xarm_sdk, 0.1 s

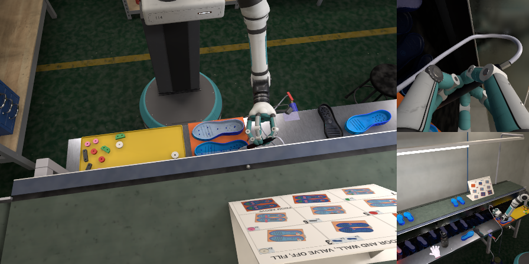R 696 269 161, 97 -17 -17, -10 -91 39, 16, tips 0 -10 139, 11 -9 141, 8 17 143, -8 17 143, -11 -10 141. Base. Camera 1037 -17 1035, -43 6 -90, 15 99 0
arm.set_servo_cartesian([696.1, 268.7, 161.2, 113.7, -64.6, 58.2])
arm.set_gripper_position(87)
arm.move_thumb(0.0, -10.1, 138.9)
arm.move_index(11.0, -9.3, 140.7)
arm.move_middle(8.2, 17.0, 142.7)
arm.move_ring(-8.2, 17.3, 143.5)
arm.move_little(-11.0, -10.1, 141.3)
base.move(0.0, 0.0, 0.0)

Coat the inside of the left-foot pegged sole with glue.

arm.set_servo_cartesian([695.7, 246.5, 180.2, 110.5, -60.7, 61.7])
arm.set_gripper_position(4)
arm.move_thumb(1.0, -1.1, 132.3)
arm.move_index(0.9, 16.6, 127.4)
arm.move_middle(7.0, -14.9, 122.7)
arm.move_ring(-8.4, -15.5, 123.4)
arm.move_little(-1.0, 10.9, 130.4)
base.move(0.0, 0.1, 0.0)
